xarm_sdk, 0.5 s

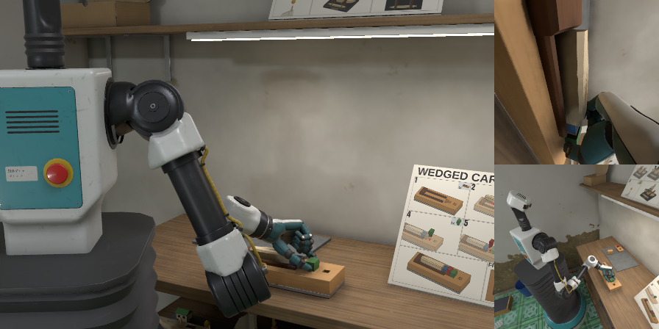R 282 -492 858, -36 -70 -62, 89 -46 0, 20, tips 15 22 124, 15 71 126, 6 45 63, -10 43 56, -22 42 51. Base. Camera -1010 -322 1374, 98 -2 -21, -2 -100 -2
arm.set_servo_cartesian([282.1, -492.0, 857.8, -179.7, 51.9, 63.2])
arm.set_gripper_position(181)
arm.move_thumb(15.4, 22.2, 124.0)
arm.move_index(14.8, 70.6, 125.6)
arm.move_middle(6.5, 44.7, 63.0)
arm.move_ring(-9.8, 42.8, 56.2)
arm.move_little(-21.7, 41.8, 50.7)
base.move(0.0, 0.0, 0.0)

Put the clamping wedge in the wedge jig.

arm.set_servo_cartesian([282.5, -491.8, 866.9, -179.7, 51.9, 63.2])
arm.set_gripper_position(301)
arm.move_thumb(15.4, 12.8, 124.0)
arm.move_index(14.8, 80.8, 125.1)
arm.move_middle(6.5, 42.9, 72.2)
arm.move_ring(-9.8, 41.1, 61.4)
arm.move_little(-20.7, 39.3, 57.4)
